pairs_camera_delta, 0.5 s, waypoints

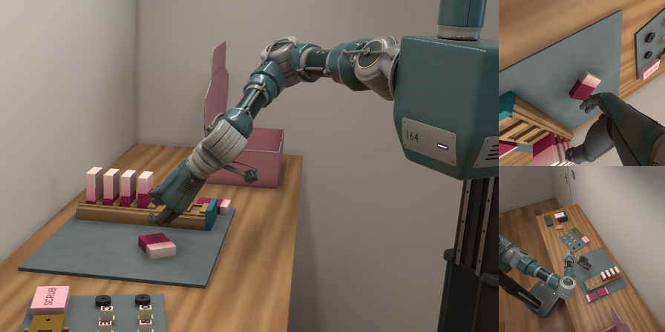R -188 74 1469, -58 13 81, -35 85 -39, 78, tips 15 0 125, 23 93 125, 7 93 125, -10 40 66, -22 39 59. Base. Camera 592, 5 -96 -28

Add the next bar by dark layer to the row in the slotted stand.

position x=+2 y=+31 z=-36 rotation rx=-28.1 ry=+17.7 rz=+15.9 grip=+1 thumb thumb_x=+0 thumb_y=+0 thumb_z=+0 index index_x=+0 index_y=+0 index_z=+0 middle middle_x=+0 middle_y=+0 middle_z=+0 ring ring_x=+0 ring_y=+0 ring_z=-1 little little_x=+0 little_y=+0 little_z=+0 | base forward=+0 left=+0 turn_left=+0.0
